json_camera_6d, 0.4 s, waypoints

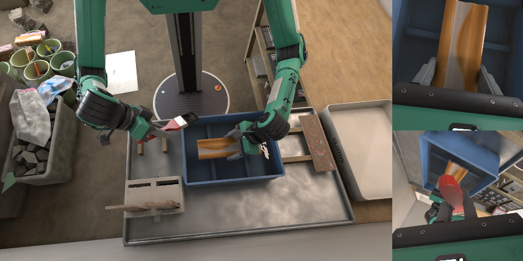R -97 6 624, 65 29 70, -50 -54 68, 19. L 125 64 772, -52 38 77, -9 -92 39, 75. Base. Camera 1570, -3 -40 -92
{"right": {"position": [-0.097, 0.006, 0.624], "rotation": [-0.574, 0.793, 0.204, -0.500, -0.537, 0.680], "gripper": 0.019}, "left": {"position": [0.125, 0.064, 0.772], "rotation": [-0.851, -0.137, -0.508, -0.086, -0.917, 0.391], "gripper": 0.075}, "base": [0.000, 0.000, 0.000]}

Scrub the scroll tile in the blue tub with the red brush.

{"right": {"position": [-0.100, 0.007, 0.633], "rotation": [-0.581, 0.702, 0.411, -0.374, -0.679, 0.631], "gripper": 0.000}, "left": {"position": [0.122, 0.035, 0.703], "rotation": [-0.688, -0.235, -0.686, -0.085, -0.914, 0.398], "gripper": 0.064}, "base": [0.000, 0.000, 0.000]}
